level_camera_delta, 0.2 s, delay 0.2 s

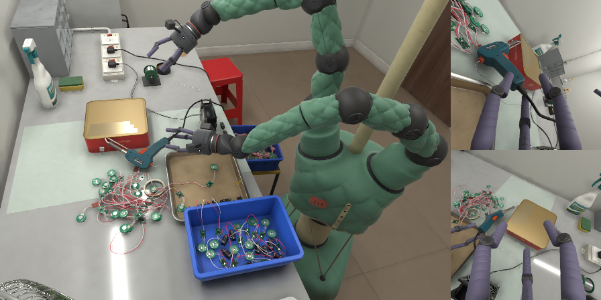R -176 559 944, -68 58 -45, -73 -57 37, 70. L -118 734 772, -94 18 29, -17 -98 6, 51. Camera 842, 6 71 70, 100 -9 0

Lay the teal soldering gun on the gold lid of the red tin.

R500500500 L496504500507498494506
